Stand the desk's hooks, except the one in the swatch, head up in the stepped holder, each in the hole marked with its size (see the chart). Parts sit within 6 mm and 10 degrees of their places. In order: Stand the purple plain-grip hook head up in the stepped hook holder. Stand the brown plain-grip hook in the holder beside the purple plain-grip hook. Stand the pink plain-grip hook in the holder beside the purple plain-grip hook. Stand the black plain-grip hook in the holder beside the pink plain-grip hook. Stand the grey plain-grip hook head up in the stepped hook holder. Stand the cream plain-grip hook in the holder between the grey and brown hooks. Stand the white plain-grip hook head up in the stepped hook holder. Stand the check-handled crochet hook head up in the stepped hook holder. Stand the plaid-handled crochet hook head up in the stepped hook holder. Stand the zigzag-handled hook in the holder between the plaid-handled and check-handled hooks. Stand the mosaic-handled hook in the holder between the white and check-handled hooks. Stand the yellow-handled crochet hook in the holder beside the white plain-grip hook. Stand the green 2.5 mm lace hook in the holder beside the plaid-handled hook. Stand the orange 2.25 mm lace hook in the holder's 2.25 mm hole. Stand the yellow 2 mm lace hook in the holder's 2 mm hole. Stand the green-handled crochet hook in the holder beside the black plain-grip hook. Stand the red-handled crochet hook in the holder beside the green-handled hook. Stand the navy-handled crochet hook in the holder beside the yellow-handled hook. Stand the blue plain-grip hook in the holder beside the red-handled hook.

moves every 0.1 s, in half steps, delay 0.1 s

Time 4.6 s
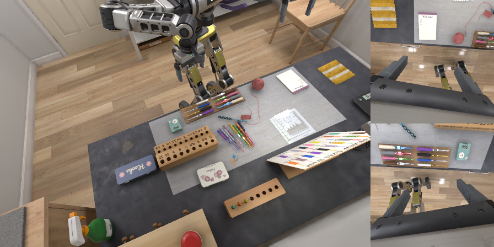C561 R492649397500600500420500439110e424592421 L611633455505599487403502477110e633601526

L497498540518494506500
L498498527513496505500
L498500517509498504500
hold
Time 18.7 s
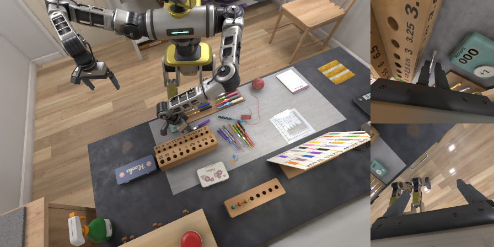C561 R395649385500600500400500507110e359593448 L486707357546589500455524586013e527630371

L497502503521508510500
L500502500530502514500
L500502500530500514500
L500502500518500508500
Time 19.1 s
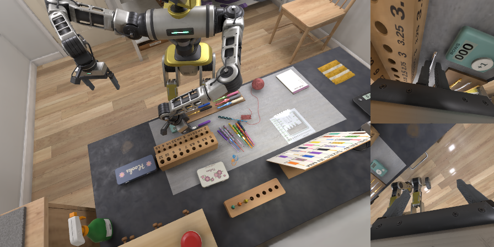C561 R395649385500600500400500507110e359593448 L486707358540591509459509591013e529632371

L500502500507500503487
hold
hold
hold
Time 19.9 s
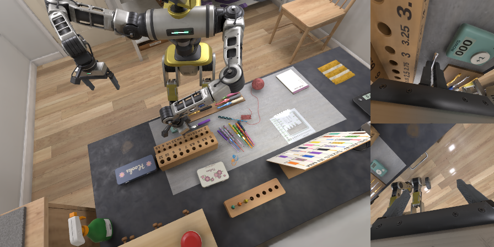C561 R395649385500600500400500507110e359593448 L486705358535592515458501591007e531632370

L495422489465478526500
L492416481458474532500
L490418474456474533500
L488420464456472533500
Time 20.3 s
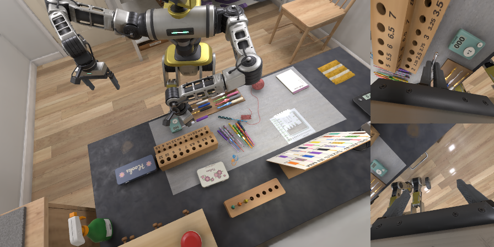C561 R395649385500600500400500507110e359593448 L485688355516599494443514581007e544621369

L486422458456472533500
L485428452454472533500
L484434448454474533500
L485440444454474533500e520480508
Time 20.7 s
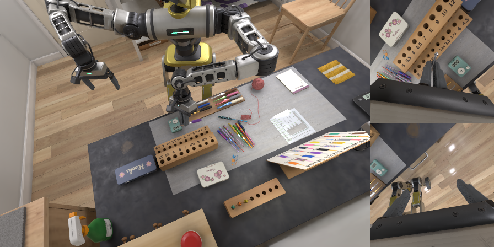C561 R395649385500600500400500507110e359593448 L482672346497593463424521561007e554613371

L485446442456472533500e515488505
L484456440457472535500e504502501
L484466440455474535500
L488478437454474533500
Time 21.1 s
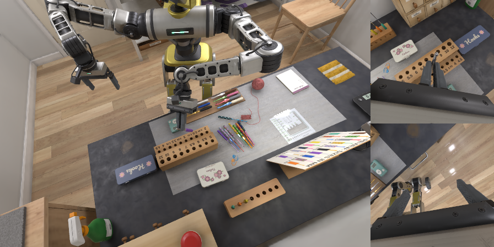C561 R395649385500600500400500507110e359593448 L478661333486574434409516537007e558611372

L488488439456474533500
L491500445460476530500
L496508456465478524500e478540493
L496506474479488515500
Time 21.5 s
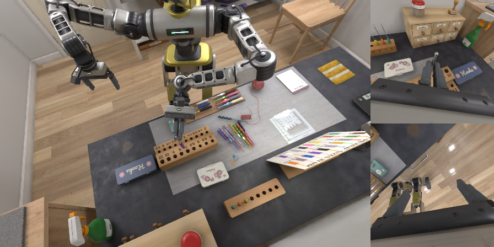C561 R395649385500600500400500507110e359593448 L476660321487547413401503517007e555618371

L498502492
L500500500498500500500
hold
L500500500
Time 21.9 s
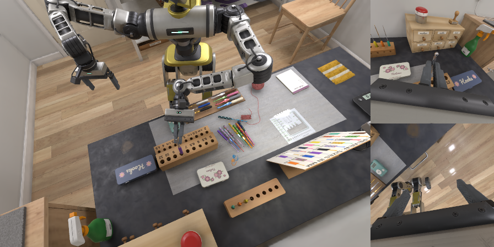C561 R395649385500600500400500507110e359593448 L476660319488540409401500513007e553621370

L500502500
L500512500502500500500
L500526500502498500500
L498534500
L500534498
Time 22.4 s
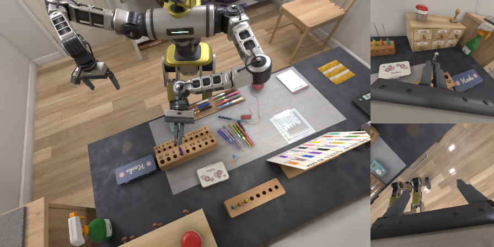C561 R395649385500600500400500507110e359593448 L476663319488541409401500513007e552623370

L500534498e494512499
L500532500
L500520502
hold
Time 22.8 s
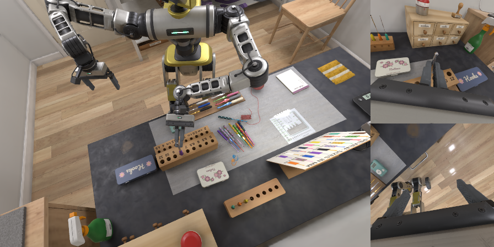C561 R395649385500600500400500507110e359593448 L476670319489541409401500512007e551627370

hold
hold
L500504500502500500510
L500504500502500500508
hold
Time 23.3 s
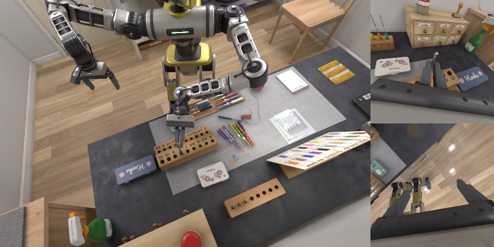C561 R395649385500600500400500507110e359593448 L476671319489540409401500512008e551627370

hold
L500494508
L503488524502502500500
L510484543510506491500
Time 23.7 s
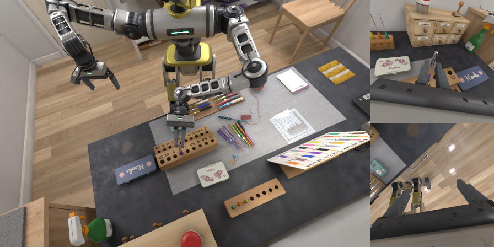C561 R395649385500600500400500507110e359593448 L476671319489541409401500512015e551627370

L517484558526514480500
Re500500500 L524488570537522471500e534444507
L531494583543526465500
L538502594545526465500
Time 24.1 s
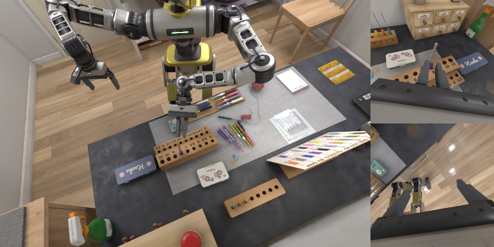C561 R395649385500600500400500507110e359593448 L479668331486556418403509523015e557620371

L544510603545526465500
L549516606547526465500e523466513
L552520609547526463500e519470510
L552526611547526463500e510482506
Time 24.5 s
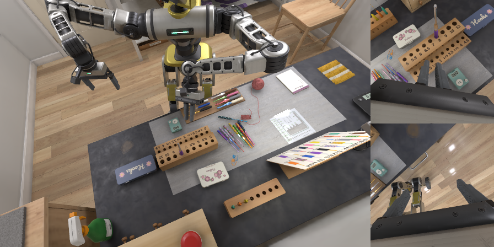C561 R395649385500600500400500507110e359593448 L488670352491582444414522546015e564612374

L554532613547526465500e509494504
L556536610547526465500
L557538608547526463500
L556542600547526463500
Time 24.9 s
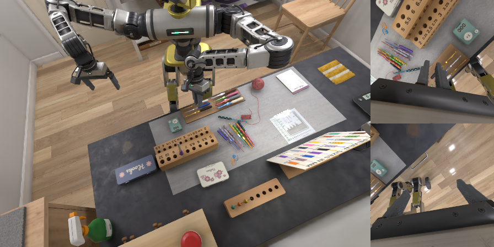C561 R395649385500600500400500507110e359593448 L500676375506596474431523569015e566610375

L556546592547526465500
L552548583545526465500
L549550571545526465500
L543552556540522468500
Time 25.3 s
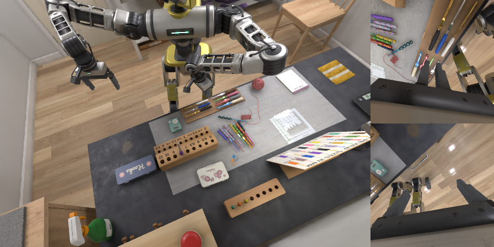C561 R395649385500600500400500507110e359593448 L511685395530595503451513586015e562616373

L538556541528516477500
L526544525516510488500
L512520509
L502504502502500500500
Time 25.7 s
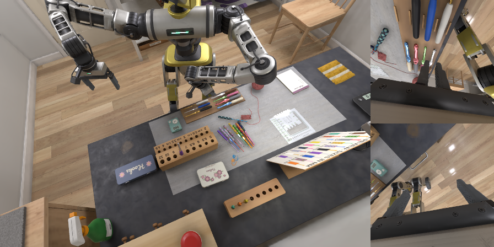C561 R395649385500600500400500507110e359593448 L519696404547587518464500593015e558626372

hold
hold
L511518504
L525534509e513510505
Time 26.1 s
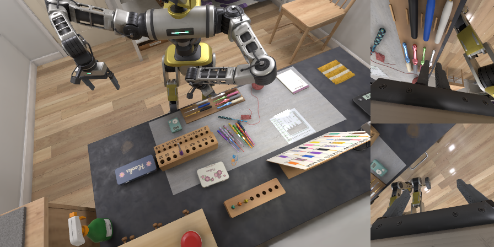C561 R395649385500600500400500507110e359593448 L519696405547586519464499593015e558626372

L531542511
L527540510
L516526507
L507510503498500500485
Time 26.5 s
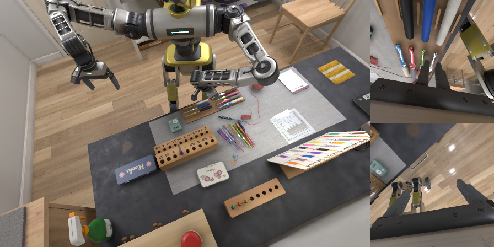C561 R395649385500600500400500507110e359593448 L525704407547586519464499593015e562629373

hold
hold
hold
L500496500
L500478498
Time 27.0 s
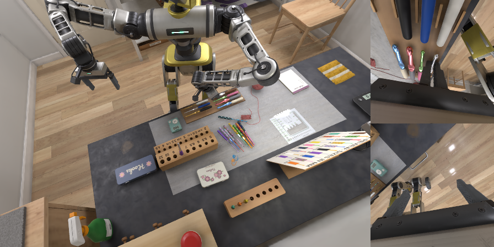C561 R395649385500600500400500507110e359593448 L526705407547586518464500593008e562630373

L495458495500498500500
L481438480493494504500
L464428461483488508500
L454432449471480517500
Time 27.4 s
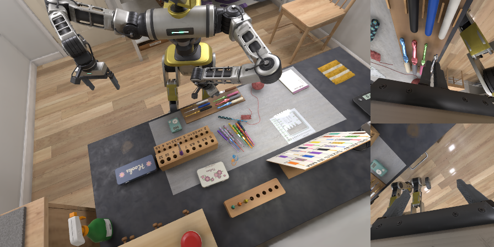C561 R395649385500600500400500507110e359593448 L524697405545587517462502593009e563625373

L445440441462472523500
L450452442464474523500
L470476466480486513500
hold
